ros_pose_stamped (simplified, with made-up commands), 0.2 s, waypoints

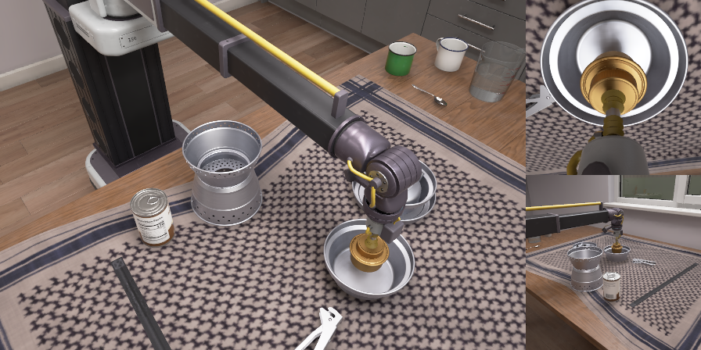R 1066 -29 100, 0 0 -100, 0 100 0, 0. Camera 1305 -492 774, -54 45 -71, 64 77 0
pose: {position: {x: 1.0665, y: -0.0286, z: 0.1004}, orientation: {x: 0.000, y: 1.000, z: 0.000, w: 0.000}}
gripper: {position: 0.0000}

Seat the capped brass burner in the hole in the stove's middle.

pose: {position: {x: 1.0589, y: -0.0314, z: 0.1324}, orientation: {x: 0.000, y: 1.000, z: 0.000, w: 0.000}}
